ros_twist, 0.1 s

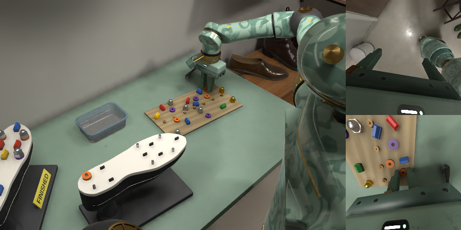R 380 -578 22, 1 0 -100, 87 -49 0, 20. L 202 580 300, 0 0 -100, 0 -100 0, 110. Base. Camera 273 466 787, 16 -74 -66, -97 -23 2

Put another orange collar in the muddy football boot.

right_twist: {linear: {x: 0.017, y: 0.076, z: 0.113}, angular: {x: 0.00, y: 0.00, z: 0.00}}
right_gripper: {position: 0.000}
left_twist: {linear: {x: 0.000, y: 0.000, z: 0.000}, angular: {x: 0.00, y: 0.00, z: 0.00}}
left_gripper: {position: 0.110}
cmd_vel: {linear: {x: 0.000, y: 0.000}, angular: {z: 0.00}}
